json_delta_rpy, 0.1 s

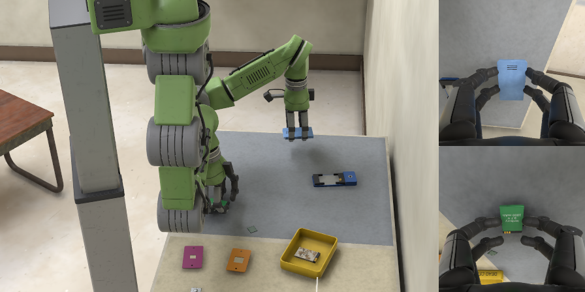R 187 -37 9, 17 -12 -98, 57 82 0, 29, tips 18 -22 130, 18 23 131, -18 22 130, -18 -22 131. L 449 175 61, 2 0 -100, 20 98 1, 41, tips 18 28 146, 18 -29 146, -18 -29 146, -18 29 146. Base. Camera -83 -1471 1181, 15 82 -56, 98 -21 -4

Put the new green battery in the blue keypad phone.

{"right": {"grip": 0.11, "thumb": {"thumb_x": 0.0, "thumb_y": -3.7, "thumb_z": -0.9}, "index": {"index_x": 0.0, "index_y": 2.3, "index_z": -1.1}, "middle": {"middle_x": 0.0, "middle_y": 2.0, "middle_z": -0.9}, "ring": {"ring_x": 0.0, "ring_y": -2.4, "ring_z": -0.9}}, "left": {"grip": 0.21}}
